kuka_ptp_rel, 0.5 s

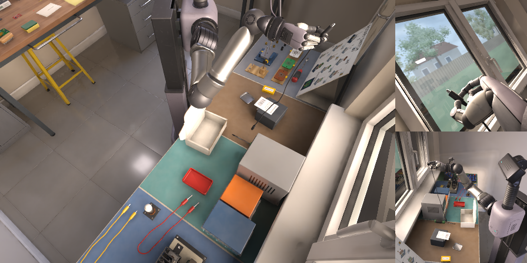R joints 152 99 82 124 41 76 -56, 409 -425 607, 100 7 -5, 7 -99 13, 2, tips 15 28 90, 15 48 91, 6 38 53, -8 37 46. Torso joints 808. Base. Camera 111 -967 1003, -6 51 -86, 100 5 -4

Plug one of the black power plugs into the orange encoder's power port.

PTP_REL {A1 -0.15, A2 0.25, A3 0.29, A4 0.15, A5 0.10, A6 -0.01, A7 -0.15}
GRIP(0.0)
